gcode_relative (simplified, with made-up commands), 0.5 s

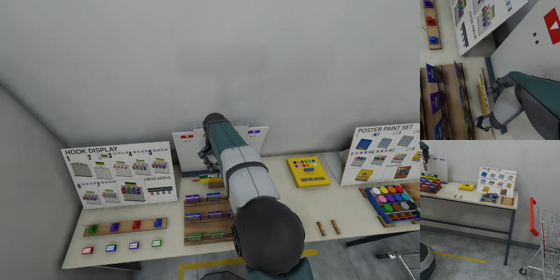R 19 593 187, 33 -49 -80, -44 67 -60, 60, tips 15 10 124, 21 84 125, 4 84 125. Base. Head 83 52. Camera -51 249 825, 8 62 -78, 99 -12 0

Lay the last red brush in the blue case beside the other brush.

G91 G1 X3.2 Y16.9 Z-24.0 A2.0 B-0.5 C18.8 S59.9
